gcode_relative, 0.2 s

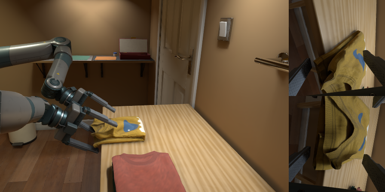R 675 -56 796, 82 17 -55, 56 0 83, 119. L 675 75 797, 82 -17 -55, 56 0 83, 118. Base. Camera 693 -762 1215, 17 93 -34, 99 -17 3

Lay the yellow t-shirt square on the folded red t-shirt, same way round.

T1 G91 G1 X0.0 Y-0.1 Z3.1 A0.1 B0.2 C0.2 S111.5
T2 G91 G1 X0.1 Y0.5 Z3.5 A-0.5 B0.2 C0.0 S111.8
